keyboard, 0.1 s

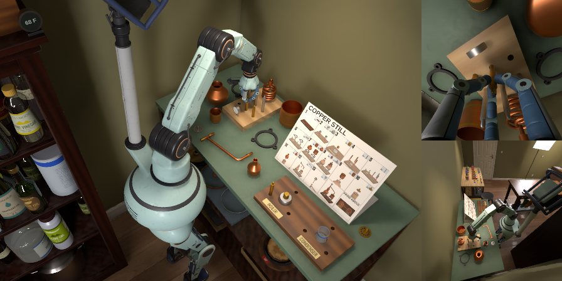R 178 1189 1305, 0 100 0, 42 0 91, 8, tips 0 -9 146, 12 7 146, -12 7 146. Base. Camera 2157, 0 75 66, 100 0 0

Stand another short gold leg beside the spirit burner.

> d1 r20 s2 x8 thumb 0 1 -1 index -2 -2 -1 middle 2 -2 -2
